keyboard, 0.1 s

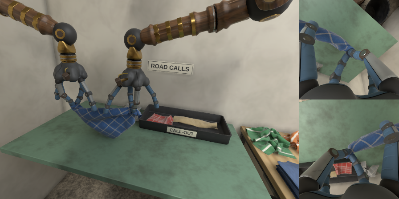R -59 280 603, -1 100 0, -37 0 93, 0, tips 0 -9 179, 116 0 177, 0 11 179, -116 0 177. L -324 275 621, 0 100 0, -43 0 -90, 0, tips 0 9 179, 116 0 177, 0 -11 179, -116 0 177. Base. Camera 485, 2 36 93, 100 -6 0

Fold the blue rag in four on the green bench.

R> d11 r8 w6 q3 x1 L> d9 r7 s7 e3 x1
